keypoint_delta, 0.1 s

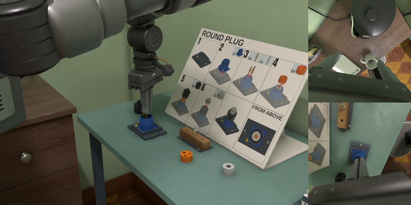R -30 423 964, 0 100 0, -52 0 -85, 4. L -650 226 1140, 0 100 0, 91 0 -42, 110. Base. Camera 502, -1 39 92, 100 2 0

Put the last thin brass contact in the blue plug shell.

R500506500498500496502500504 L500500500 B500500500
